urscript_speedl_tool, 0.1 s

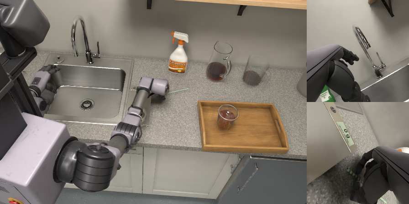R 97 1083 960, 33 94 8, -22 0 98, 7, tips 16 30 109, 22 61 109, 5 44 74, -11 40 66, -27 38 60. L -439 928 902, 25 70 66, -8 70 -71, 96, tips 15 12 123, 26 -105 124, 5 -106 125, -16 -106 122, -40 -102 103. Base. Camera 1083, 3 77 64, 100 -4 0

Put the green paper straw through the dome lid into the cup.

speedl(in_tool([0.000, 0.000, 0.000, 0.00, 0.00, 0.00]), a=5) # right
rq_move(238) # right
set_thumb([0.000, 0.017, 0.001]) # right
set_index([0.001, -0.011, 0.001]) # right
set_middle([0.000, 0.000, 0.000]) # right
set_ring([0.000, 0.000, 0.000]) # right
set_little([0.000, 0.000, 0.000]) # right
speedl(in_tool([0.000, 0.000, 0.000, 0.00, 0.00, 0.00]), a=5) # left
rq_move(0) # left
set_thumb([0.000, 0.000, 0.000]) # left
set_index([0.000, 0.000, 0.000]) # left
set_middle([0.000, 0.000, 0.000]) # left
set_ring([0.000, 0.000, 0.000]) # left
set_little([0.000, 0.000, 0.000]) # left
set_base([0.000, 0.000, 0.00])
